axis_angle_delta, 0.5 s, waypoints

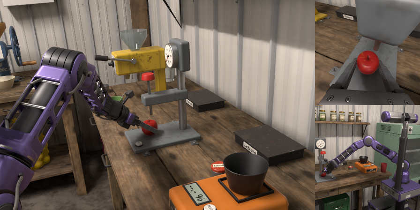R 487 580 47, 74 23 -63, 30 -96 0, 61. Camera 201 -511 565, 27 90 -35, 95 -31 -7

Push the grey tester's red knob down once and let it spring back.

position: 0.0 0.0 -0.2; rotation: 0.07 0.00 -1.00 0.4; gripper: 8.0
